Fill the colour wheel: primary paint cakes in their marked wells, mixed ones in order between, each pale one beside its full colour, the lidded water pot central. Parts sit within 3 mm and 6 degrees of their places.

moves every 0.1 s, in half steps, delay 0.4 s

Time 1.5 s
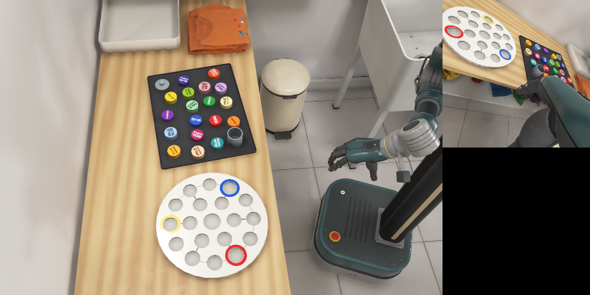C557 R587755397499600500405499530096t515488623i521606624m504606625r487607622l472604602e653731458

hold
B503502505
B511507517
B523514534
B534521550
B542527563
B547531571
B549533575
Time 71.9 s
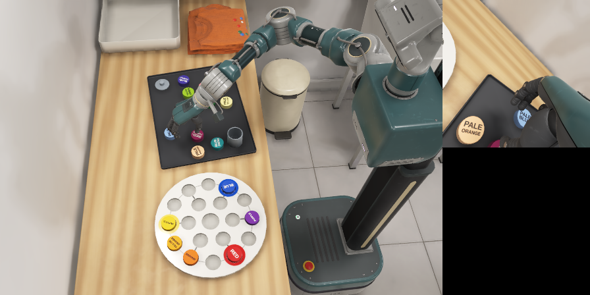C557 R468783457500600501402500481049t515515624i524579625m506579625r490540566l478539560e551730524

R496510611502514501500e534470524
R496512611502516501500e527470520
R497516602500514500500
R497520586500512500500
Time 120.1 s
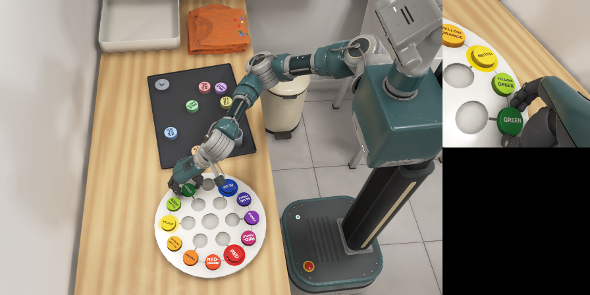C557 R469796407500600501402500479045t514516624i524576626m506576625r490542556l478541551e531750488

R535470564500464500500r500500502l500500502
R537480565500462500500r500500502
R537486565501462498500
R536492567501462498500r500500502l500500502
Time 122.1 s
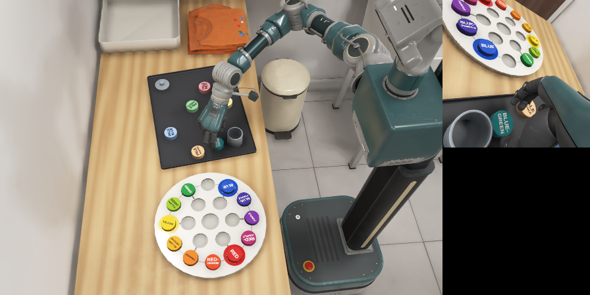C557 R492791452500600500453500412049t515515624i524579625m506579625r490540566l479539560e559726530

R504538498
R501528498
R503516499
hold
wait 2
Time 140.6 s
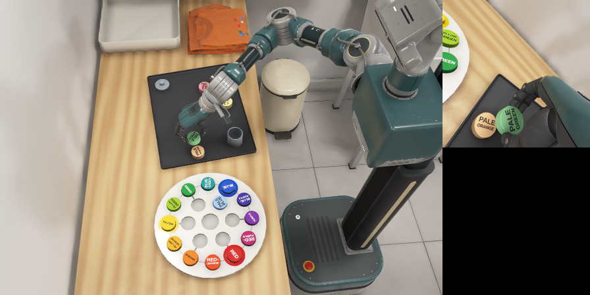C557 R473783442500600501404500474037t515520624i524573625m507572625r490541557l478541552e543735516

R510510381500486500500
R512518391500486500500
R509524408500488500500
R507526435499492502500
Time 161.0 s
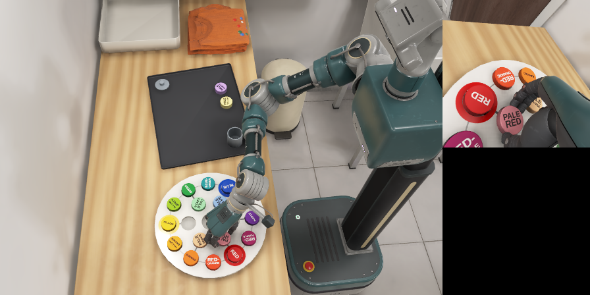C557 R497798367500600501417500444037t515520624i523573625m506572625r490542556l478542551e528755464

R503486499t500497500i500503500m500503500
R501472503t500496500i500503500m500503500e490484506
R502460513500502500500t500497500m500504500r500500503l500499501
R500456544500506500500r500499504l501498505
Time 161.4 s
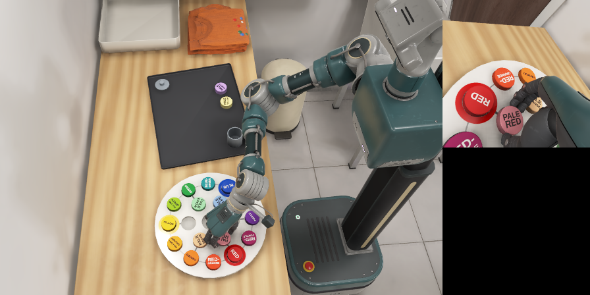C557 R497798367500600501417500444041t514518624i524575625m506574625r490542556l478542551e528755464

R503462575500510500500r500500505l500499504
R500470601500514500500t501500500r500499505l500499503
R501478611500516500500i500501500r500500503l500500502e519484596
R501482614500516500500r500500502
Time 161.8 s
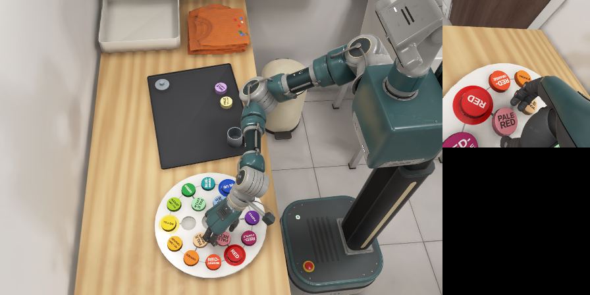C557 R497792369500600501416500445048t514515624i524578625m506578625r490542558l478541552e526752467

R501486614503516499500r500500502l501500502
R501488614503516499500
R501490614502516501500l500500502
R501492614500516500500r500499501l500500501e550466598
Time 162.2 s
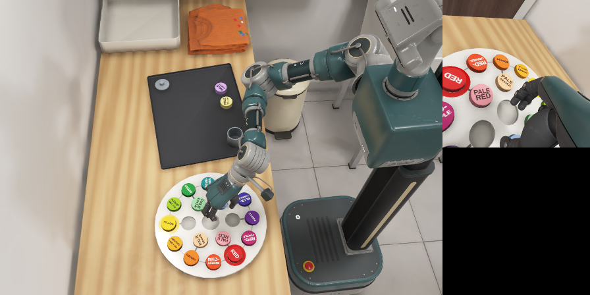C557 R496786389499600500411499453049t515514624i524579625m506579625r490541563l478540557e530750486

R501494614501516498500e554458595
R499494615501516498500r500499501l501499501e560452592
R500496616500516500500
R501496614500516500500
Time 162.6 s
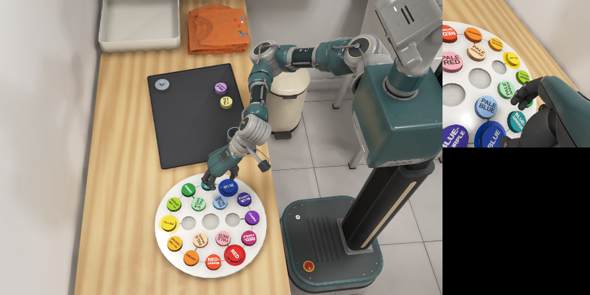C557 R497784412499600501407499464049t515514624i524579625m506579625r490541565l478540559e539745505

R501496614502516501500
R500498613503516499500
R500500613500516500500
R500500613500516500500
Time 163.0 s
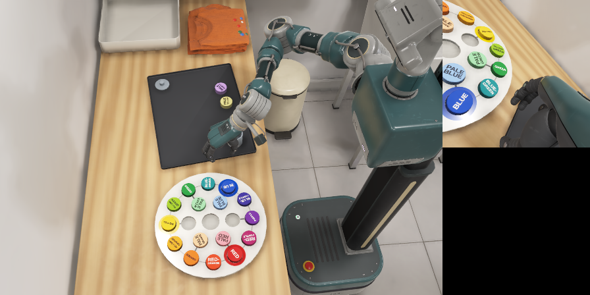C557 R496783436500600500403500474049t515514624i524579625m506579625r490540566l479539560e552735523

R500502616500518500500
R500504616501518498500
R500504616500516500500
R500506613502516501500
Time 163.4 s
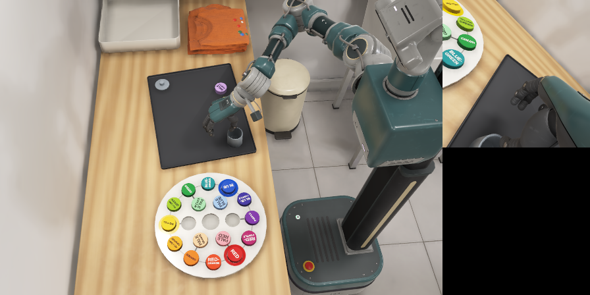C557 R496783459500600500401500485049t515514624i524579625m506579625r490540566l479539560e567723534

R500508613502516501500
R500512613500516500500
R501516611500516500500
R502520598500514500500
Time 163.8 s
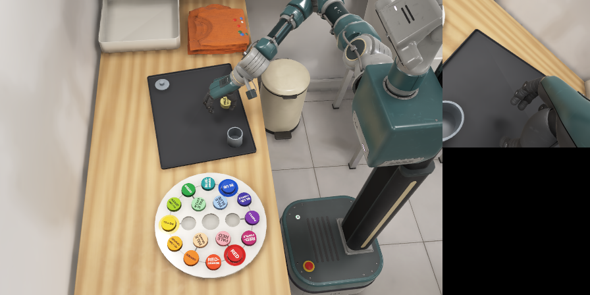C557 R496784483500600500400500497049t515514624i524579625m506579625r490540566l479539560e579709540

R502522577500512500500
R500520548
R502518524502504501500
R501512505
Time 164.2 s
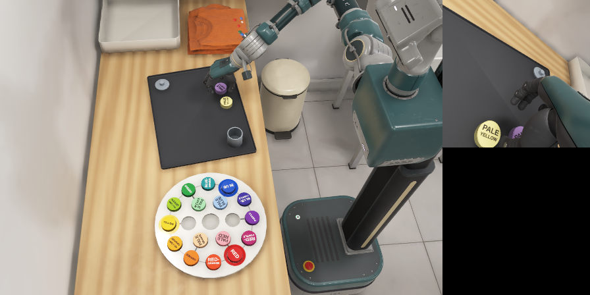C557 R495787506500600500400500508049t515514624i524579625m506579625r490540566l479539560e586701541

hold
hold
R503498499
hold
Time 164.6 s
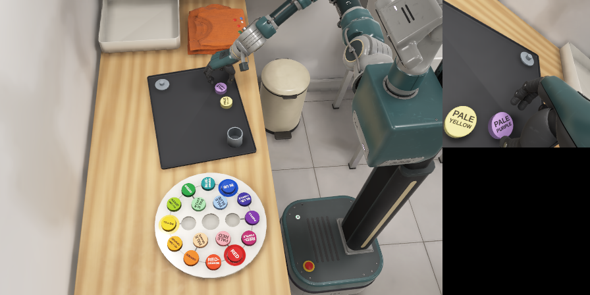C557 R495791515500600501401500513049t515514624i524579625m506579625r490540566l479539560e586700541

R503508499
R502526497
R502536497
R504532498
R503520499500500500500
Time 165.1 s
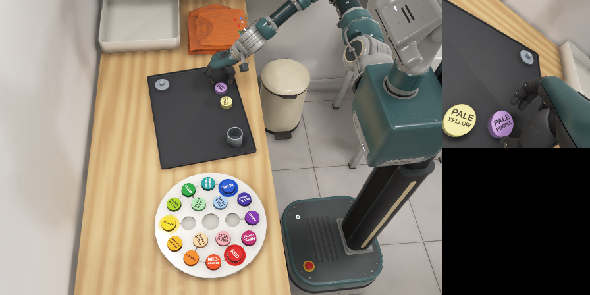C557 R495791515500600501401499513049t515514624i524579625m506579625r490540566l479539560e586701541

hold
hold
hold
hold
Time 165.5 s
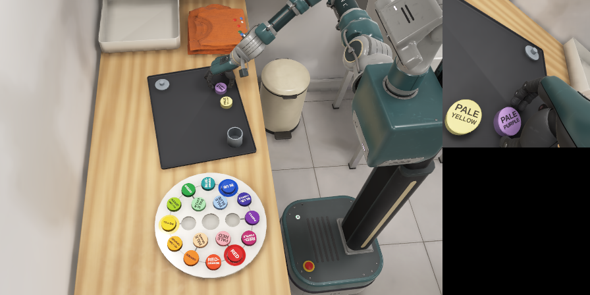C557 R495798515500600501401500513049t515514624i524579625m506579625r490540566l479539560e584704541

R501500498t500503500i500497500m500497500
R501502498t500505500i500495500m500495500
R501502498500502500500t500505500i500495500m500495500
R503502499t500504500i500495500m500495500
Rt499500500i500498500m500495500
R504498498t500499500i500501500m500495500
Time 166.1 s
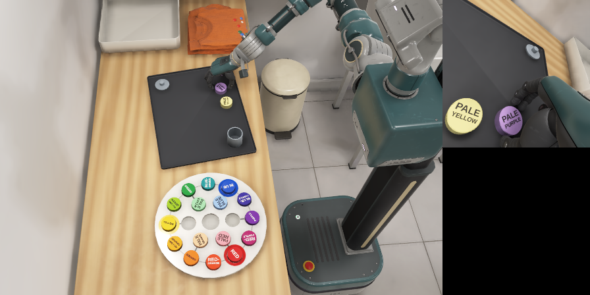C557 R495798515500600501401500513044t515517624i524576625m506576625r490540566l479539560e584704540

R502482497500498500500t500504500i500498500m500499500
R502464492t501511498i499495499m500498498r500500497l500501498
R504450470500494500500i499496499l501500497
R507450439500490500500i499496499m500497498r500500497l501500497
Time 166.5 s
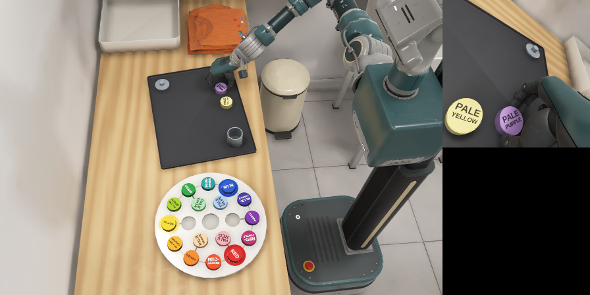C557 R495799515500600501401500513040t515517624i524574625m506571626r490540566l479539560e584704540

R506456409500484500500t501509499i500494499m500496499r500500497l501501497
R509464392500482500500r500500497l501500497
R509472383500480500500t501510498m500495499r500500497l500500498
R510476381500480500500t501512498i499493499m500495499r500501497l500500498
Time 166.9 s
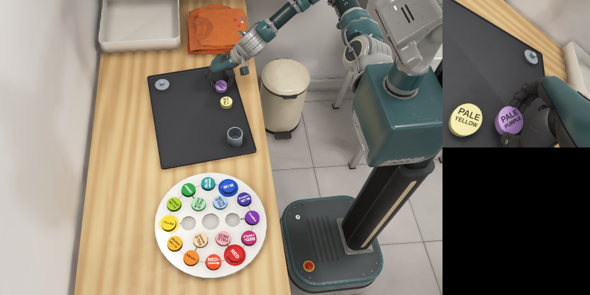C557 R496791510500600500400500510038t515520624i523574625m506572625r490540563l479539557e585701541

R509478380500478500500t501513498m500494499l500501498
R510482379500478500500t501514498i499491499m500493499r500501497l500501498e452552486
R509484380500478500500
R509486380500480500500t501514497r500501498l500501499
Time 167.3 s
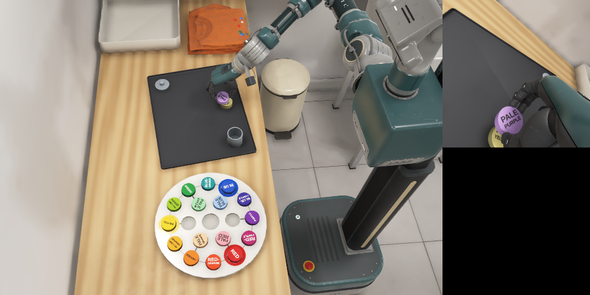C557 R497785488500600501400500497037t515520624i524573625m506572625r490540560l479539554e581707540

R510488381500480500500
R509490380499480502500
R510490379499480502500t501515497i499492498r499501499l500501499
R510494379500480500500e424558440
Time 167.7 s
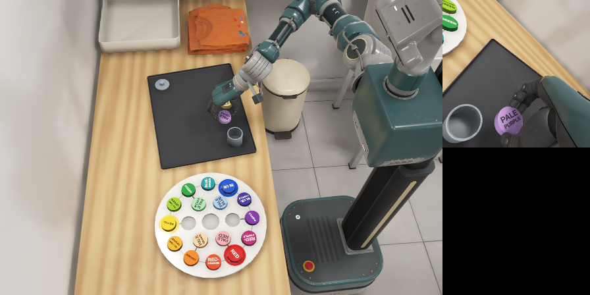C557 R499782464500600501402500482037t515520624i524573626m507571625r490541557l478541552e570719536

R511496380500478500500e423552430
R509498380500478500500e426548425
R510500381500480500500e432548417
R509500380500480500500e436542410
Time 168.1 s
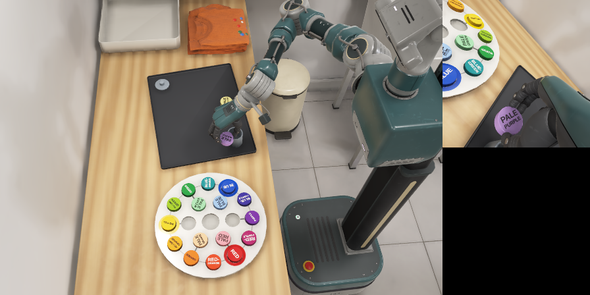C557 R500780440500600501405500468037t515520624i524573625m507571625r490542556l478542551e555733525

R509506380500480500500e442536409
R509508380499480502500e448532406
R510516381499480502500e455530405
R510522386498480499500
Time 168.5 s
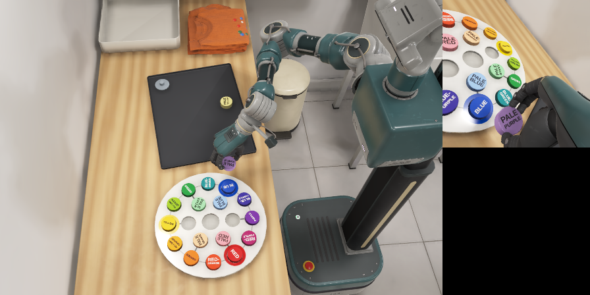C557 R502780416500600501411501455037t515520624i524573625m507571625r489542556l478542551e540743508

R507530403498482499500
R506534425499488502500
R506534457499492502500
R505528480
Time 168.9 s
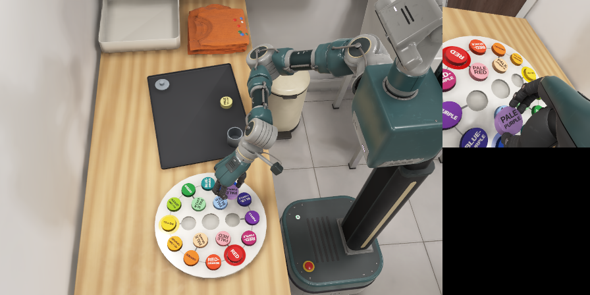C557 R503783392500600501418500442037t515520624i524573625m507571625r489542556l478542551e531749488

hold
R501506498
hold
Rt502515497r500501500
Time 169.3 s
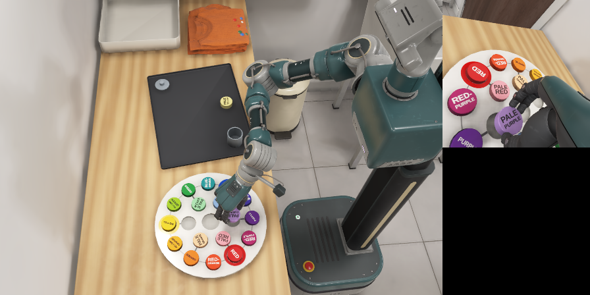C557 R504790382500600501422500437037t515520624i524573625m507571625r489542556l478542551e530753480

hold
R503506499
R503520499
R502530501
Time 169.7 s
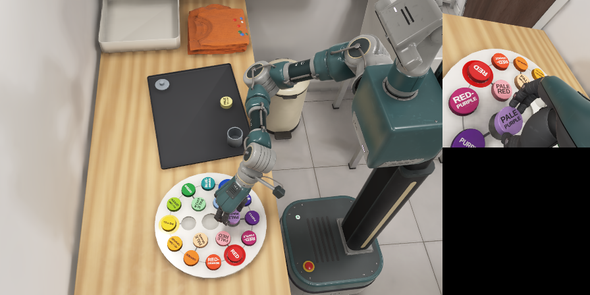C557 R504790382499600501422500437037t515520624i524573625m507571625r490543556l478542551e530753480

R503528499
R501522498
R501516498
R501512498
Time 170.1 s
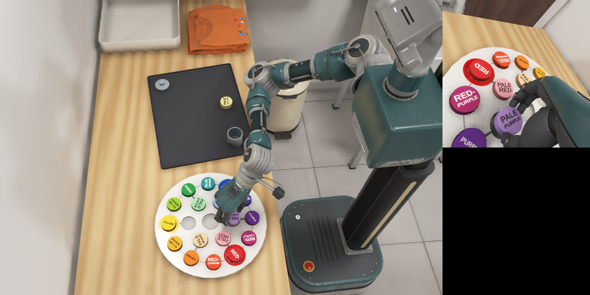C557 R504794382500600501422500437037t515520624i524573625m507571625r490543556l478542551e531754480

hold
hold
hold
Rt501508499i499496500m500497499
